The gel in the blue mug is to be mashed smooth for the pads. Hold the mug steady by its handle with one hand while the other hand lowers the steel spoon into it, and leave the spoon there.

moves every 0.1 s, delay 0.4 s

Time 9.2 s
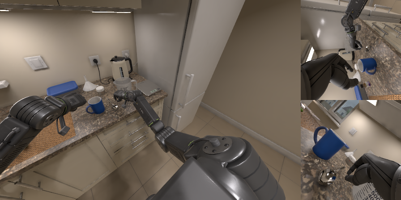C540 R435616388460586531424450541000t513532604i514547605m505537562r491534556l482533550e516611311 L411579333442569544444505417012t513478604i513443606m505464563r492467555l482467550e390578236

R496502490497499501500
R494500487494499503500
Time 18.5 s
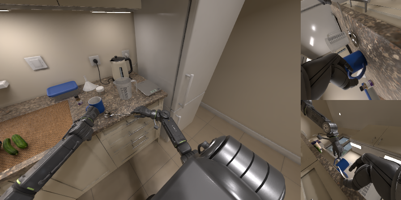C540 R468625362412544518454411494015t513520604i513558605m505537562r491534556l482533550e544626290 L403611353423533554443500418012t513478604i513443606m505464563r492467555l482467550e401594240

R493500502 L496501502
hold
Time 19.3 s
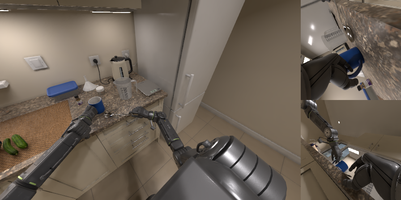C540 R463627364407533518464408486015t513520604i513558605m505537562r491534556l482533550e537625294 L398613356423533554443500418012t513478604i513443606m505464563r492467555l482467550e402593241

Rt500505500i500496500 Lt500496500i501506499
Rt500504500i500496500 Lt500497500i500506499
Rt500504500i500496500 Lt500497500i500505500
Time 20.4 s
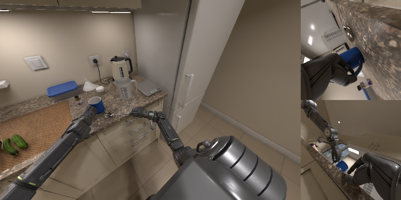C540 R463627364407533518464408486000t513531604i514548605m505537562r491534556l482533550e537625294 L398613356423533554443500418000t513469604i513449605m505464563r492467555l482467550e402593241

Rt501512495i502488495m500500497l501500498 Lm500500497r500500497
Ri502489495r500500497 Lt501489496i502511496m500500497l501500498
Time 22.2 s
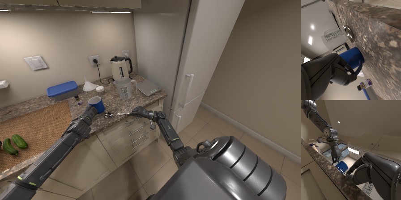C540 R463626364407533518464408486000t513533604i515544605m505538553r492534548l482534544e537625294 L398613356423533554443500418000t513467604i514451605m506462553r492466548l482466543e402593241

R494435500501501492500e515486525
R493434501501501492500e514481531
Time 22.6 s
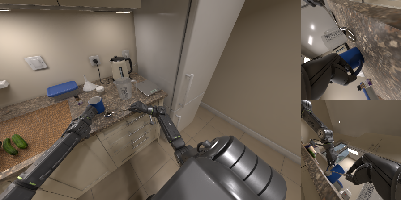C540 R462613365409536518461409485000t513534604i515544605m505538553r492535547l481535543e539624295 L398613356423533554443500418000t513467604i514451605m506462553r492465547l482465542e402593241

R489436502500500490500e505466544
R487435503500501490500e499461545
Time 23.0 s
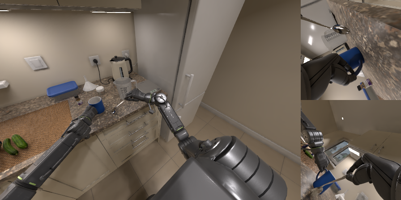C540 R459591365413546519451414485000t511535603i515545606m505538553r492535547l481535543e545618305 L398613356423533554443500418000t513467604i514451605m506462553r491464547l482465542e402593241

R470447509498503486500t505510496e471449541
R464460511497503487500
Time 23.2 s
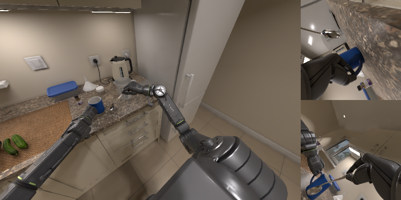C540 R457580366416551519446417485000t511535604i515545606m505538553r492536547l481535543e546612313 L398613356423533554443500418000t513467604i514451605m506462553r491464547l482465542e402593241

R460477513497504488500
R463493512497503491500
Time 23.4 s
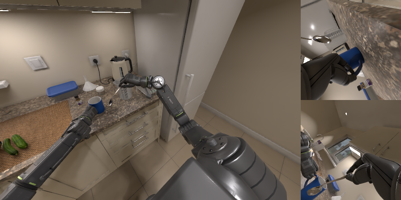C540 R455569367420557519440421485000t511535604i515545606m505538553r492536547l481535543e545605321 L398613356423533554443500418000t513467604i514451605m506462553r491464547l482465542e402593241

R468503510497503494500
R476507507498502496500
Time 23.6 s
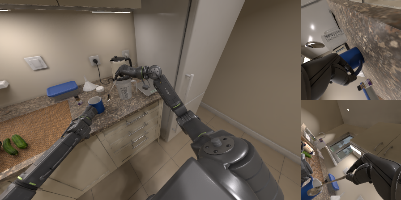C540 R450560368425564520434426487000t512535604i515545606m505538553r492536547l481535543e541596328 L398613356423533554443500418000t513467604i514451605m506462553r491464547l482465542e402593241

R483507504
R490505501499501499500
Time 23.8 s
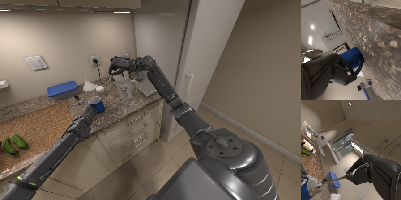C540 R444555371431570520428432490000t512535604i515545606m505538553r492536547l481535543e535589333 L398613356423533554443500418000t513467604i514451605m506462553r491464547l482465542e402593241

R495502500
Rt505509497
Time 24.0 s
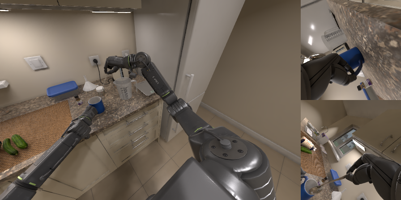C540 R438555373435573520425435492000t512535604i515545606m505538553r492536547l481535543e530585334 L398613356423533554443500418000t513467604i514451605m506462553r491464547l482465542e402593241

hold
R500499498
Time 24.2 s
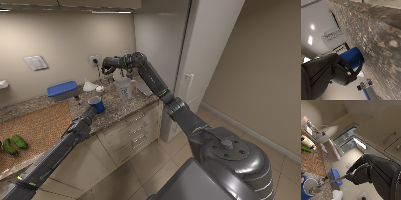C540 R435557374436575520423436493000t512535604i515545606m505538553r492536547l481535543e527584334 L398613356423533554443500418000t513467604i514451605m506462553r491464547l482465542e402593241

hold
R497501497500500501500
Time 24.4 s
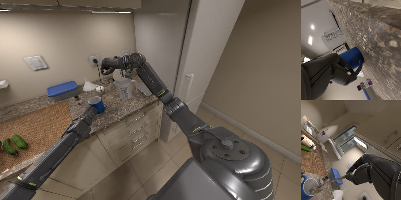C540 R434558375437575519423436494000t512535604i515545606m505538553r492536547l481535543e526585334 L398613356423533554443500418000t513467604i514451605m506462553r491464547l482465542e402593241

R493503497500501503500
R490511496500501507500
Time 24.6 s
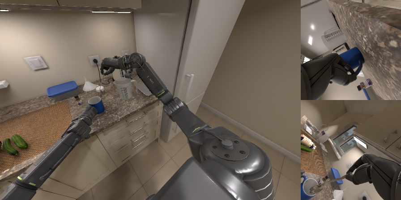C540 R433558375437575519423436494000t513535604i515545606m505538553r492536547l481535543e526584334 L398613356423533554443500418000t513467604i514451605m506462553r491464547l482465542e402593241

R490520496500502511500
R493530495500502512500
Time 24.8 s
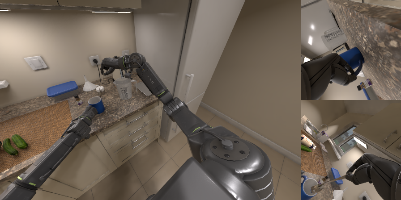C540 R433558375437575519423436494000t513535604i515545606m505538553r492536547l481535543e526585334 L398613356423533554443500418000t513467604i514451605m506462553r491464547l482465542e402593241

R496535496500503511500
R497537496500502508500
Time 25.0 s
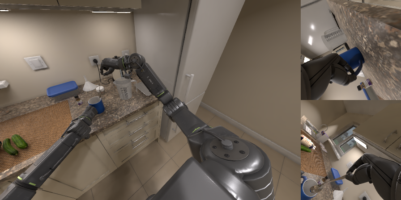C540 R433558375436574520424435495000t513535604i515545606m505538553r492536547l481535543e525585334 L398613356423533554443500418000t513467604i514451605m506462553r491464547l482465542e402593241

R495537497500501506500t505510497
R493536498
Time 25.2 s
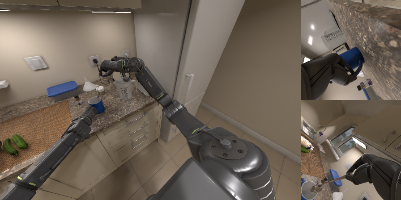C540 R431561374432570520428431495000t513535604i515545606m505538553r492536547l481535543e525589332 L398613356423533554443500418000t513467604i514451605m506462553r491464547l482465542e402593241

R491535498
R491531498
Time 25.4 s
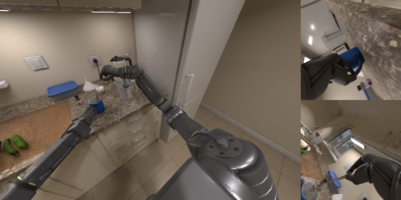C540 R430567374427565521433426497000t513535604i515545606m505538553r492536547l481535543e526595329 L398613356423533554443500418000t513467604i514451605m506462553r491464547l482465542e402593241

R492526498 Lt502490497i502512496r500499500
R493519498
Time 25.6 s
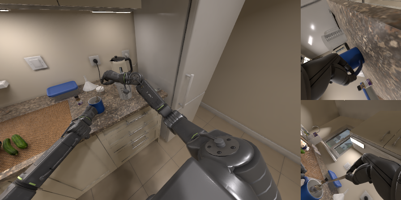C540 R429573374425562522436423497000t513535604i515545606m505538553r492536547l481535543e527599326 L398613356423533554443500418000t513467604i514451605m506462553r491464547l482465542e402593241

R496513498
R497507498
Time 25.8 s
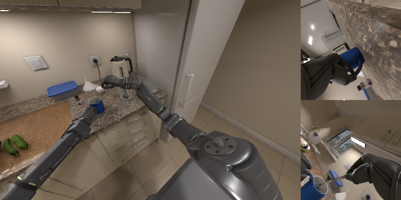C540 R427580373424561521437423497000t513535604i515545606m505538553r492536547l481535543e526602323 L398613356423533554443500418000t513467604i514451605m506462553r491464547l482465542e402593241

R499503498
hold
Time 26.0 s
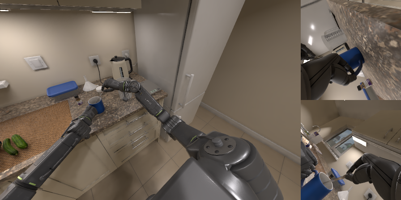C540 R426585373424561521437423497000t513535604i515545606m505538553r492536547l481535543e525604322 L398613356423533554443500418000t513467604i514451605m506462553r491464547l482465542e402593241

hold
hold
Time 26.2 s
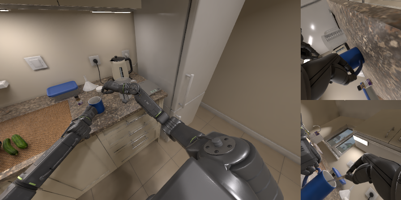C540 R425588373424562521437423497000t513535604i515545606m505538553r492536547l481535543e525605321 L398613356423533554443500418000t514467604i514451605m506462553r491464547l482465542e402593241

Rt502505498i500493497
R501500499t499500500i500499500
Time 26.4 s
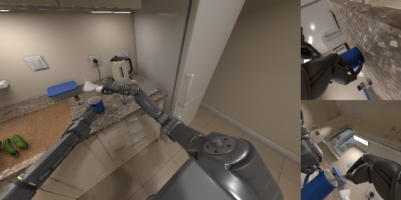C540 R424589373424562521437423497000t513535604i515545606m505538553r492536547l481535543e525605321 L398613356423533554443500418000t514467604i514451606m506462553r491464547l482465542e402593241

Rt500499500i500501500
R502500498t501498500i501501500
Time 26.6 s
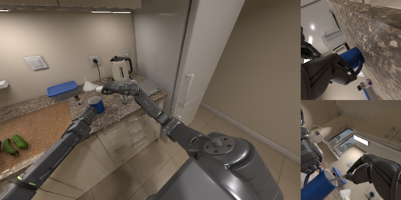C540 R424589373424562521437423497000t514535604i515545606m505538553r492536547l481535543e525605321 L398613356423533554443500418000t514467604i514451606m506462553r491464547l482465542e402593241

R504497497t501498500i500502500
R507492497t501497500i500503500
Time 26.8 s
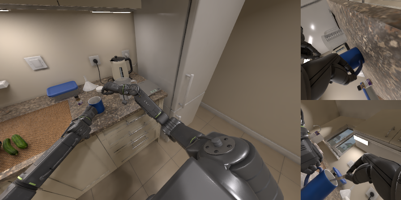C540 R424589373424562521436423497000t513535604i515545606m505538553r492536547l481535543e525605321 L398613356423533554443500418000t514467604i514451606m506462553r491464547l482465542e402593241

R514485496t500492500i499508500m500499504r500500501l501498502
R521480494m500500505r500498505l500499502
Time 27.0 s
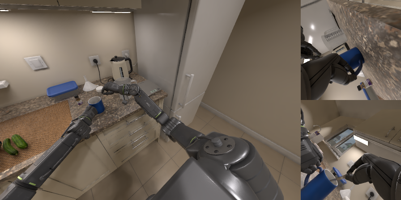C540 R425589373424562521437423497000t513534604i514547606m505538553r492536547l481535543e525605321 L398613356423533554443500418000t514467604i514451606m506462553r491464547l482465542e402593241

R529477492m500499504r500499504l500498505
R534477491t499498500i499501499m500498504l500500503
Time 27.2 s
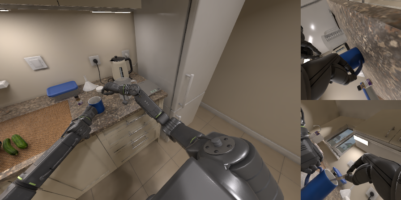C540 R425589373424562521437423497000t513532604i515547606m505538553r492536547l481535543e525605320 L398613356423533554443500418000t514467604i514451606m506462553r491464547l482465542e402593241

R535479490m500499504r500500502l500500502
R533483490500500500500i499500500m500499503l500500501
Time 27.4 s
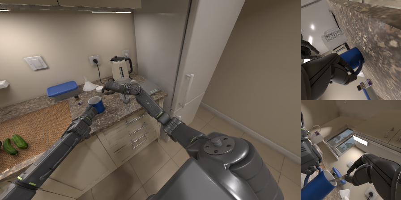C540 R427587373424562521437423497002t514530604i514550606m505537553r492536547l482535543e527605321 L398613356423533554443500418000t514467604i514451606m506462553r491464547l482465542e402593241

R528487491m500500502r500500502l500500501
R522491493m500501501l500500501
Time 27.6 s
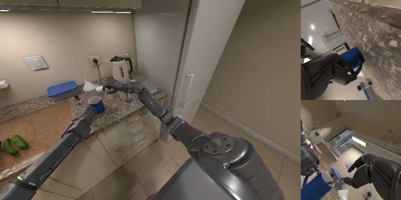C540 R432583372424562522436423498008t513525604i514555606m505537557r492534551l482534545e531605322 L398613356423533554443500418000t514467604i514451606m506462553r491464547l482465542e402593241

R514495495m500501501r500500502l501500501
R506497497l501500501
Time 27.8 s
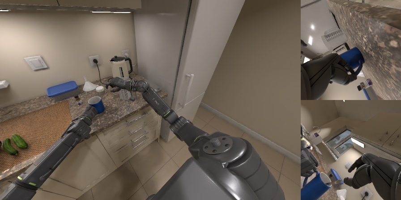C540 R438580371424562522437423498008t513525604i513554605m505535560r492535552l482534547e536605322 L398613356423533554443500418000t514467604i514451606m506462553r491464547l482465542e402593241

hold
Rr500499501l500500501
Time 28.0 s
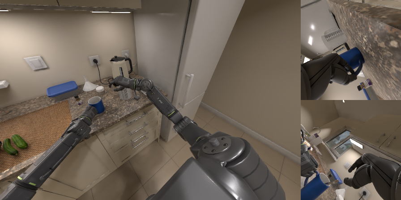C540 R443577369424562522437423498008t512524604i513555606m505535561r492535553l481533548e541605322 L398613356423533554443500418000t514467604i514451606m506462553r491464547l482465542e402593241

Rm500500501
R500499498 Lt500493498i501509497
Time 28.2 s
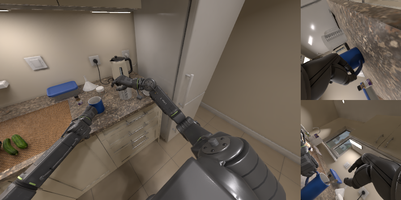C540 R446576369424562522437423498009t512524604i513555606m505536561r492535554l482533548e543605321 L398613356423533554443500418000t514467604i514451606m506462553r491464547l482465542e402593241

Lt500498499i500503499
Lt500501500i500499500
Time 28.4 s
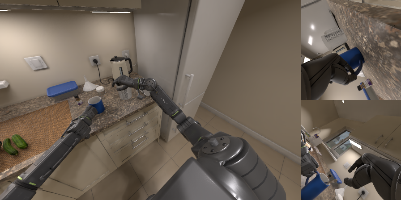C540 R447576369424562522437423498009t512524604i513555606m505536562r492535555l482533549e544605321 L398613356423533554443500418000t514467604i514451606m506462553r491464547l482465542e402593241

Lt500501500i500499500
Lt500502500i500499500
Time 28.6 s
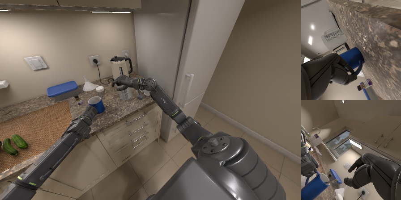C540 R447576368424562522437423498009t512524604i513555606m505536562r492534555l482533549e544605321 L398613356423533554443500418000t514467604i514451606m506462553r491464547l482465542e402593241

Lt500503500i500498500
Lt500507500i500495499m500500501r500501501l500500501
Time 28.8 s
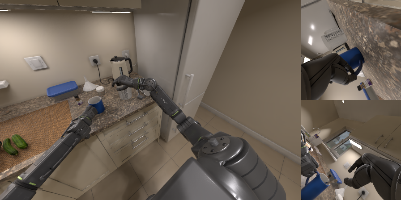C540 R447576368424562522437423498009t512524604i513555606m506536562r492534555l482533550e544605321 L398613356423533554443500418000t513467604i514451606m506462553r491464547l482465542e402593241

Lt500508500i500493499m500499503l501502502
Li499496500m500502506r500502505l500501503
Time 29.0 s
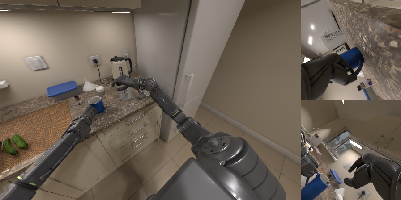C540 R447576368424562522437423498009t512524604i513555606m506536562r492534555l482533550e544605321 L398613356423533554443500418000t513468604i514449606m506462553r491464547l482465542e402593241

Li499499500m500501506r500501503l500501505
L501499498t499502500m500501506r500501506l500501505
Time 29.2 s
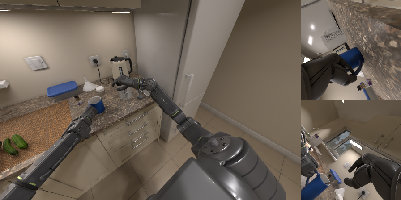C540 R447576368424562522437423498009t512524604i513555606m506536562r492534555l482533550e544605321 L398613356423533554443500418002t513470604i514448606m506462553r491464547l482465542e402593241

L503497496l500500503
L507496493r500500504
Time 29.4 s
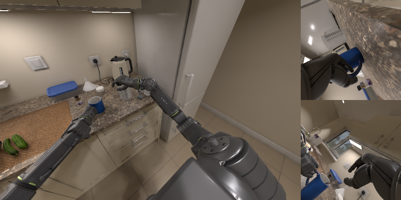C540 R447576368424562522436423498009t512524604i513555606m506536562r492534555l482533550e544605321 L398613356423533554443500418009t513474604i514444605m506462554r491465548l482465543e402593241

L513493488l501500501e496500495
L520491482e495502492
